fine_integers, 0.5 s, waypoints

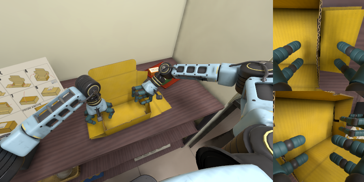R 464 -191 86, 0 74 -67, 1 67 74, 40, tips 19 -28 112, 19 28 112, -19 28 113, -19 -27 112. L 463 2 60, 0 0 -100, 1 100 0, 61, tips 19 39 122, 19 -38 124, -19 -37 124, -19 38 123. Base. Camera 124 -35 575, 61 -28 -74, -42 -91 0
46410,-19052,8611,97,28683,12810,3966,1857,-2794,11218,1857,2793,11219,-1857,2778,11277,-1857,-2660,11155,46305,237,6041,163,31402,54,6131,1865,3918,12239,1857,-3833,12390,-1857,-3750,12358,-1857,3848,12286,0,0,0

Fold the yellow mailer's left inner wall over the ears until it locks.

46455,-19009,8243,85,28655,12987,4056,1857,-2821,11229,1857,2800,11210,-1857,2785,11267,-1857,-3199,11467,46222,5176,12070,32,31343,-2455,8349,1858,4975,13123,1857,-4913,13101,-1857,-4966,13118,-1857,4912,13098,2,-3,-3
